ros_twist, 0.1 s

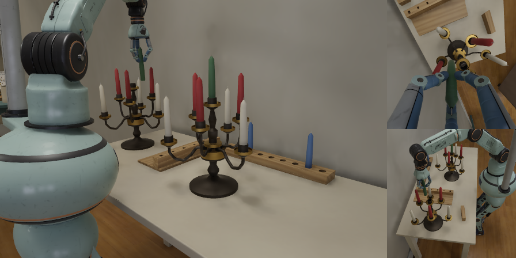R 487 388 1131, 1 -1 -100, -66 75 -2, 14, tips 0 -15 147, 13 8 147, -13 7 147. Base. Camera -274 -793 1172, 65 72 -26, 74 -68 -3

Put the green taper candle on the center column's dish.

twist: {linear: {x: -0.081, y: 0.096, z: 0.018}, angular: {x: 0.00, y: 0.00, z: 0.00}}
gripper: {position: 0.000}
thumb: {thumb_x: 0.000, thumb_y: 0.000, thumb_z: 0.000}
index: {index_x: 0.000, index_y: 0.000, index_z: 0.000}
middle: {middle_x: 0.000, middle_y: 0.000, middle_z: 0.000}
cmd_vel: {linear: {x: 0.000, y: 0.000}, angular: {z: 0.00}}
